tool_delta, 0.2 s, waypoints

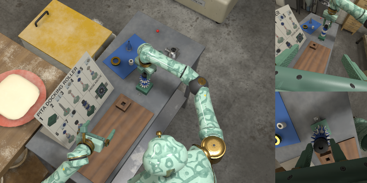R 36 1749 957, -2 100 -1, 71 1 -70, 44. L -163 1556 586, 34 50 80, 93 -5 -37, 110. Base. Camera 1910, 0 90 44, 100 0 0

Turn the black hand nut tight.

R501500501500500443500 L500500500 B500500500
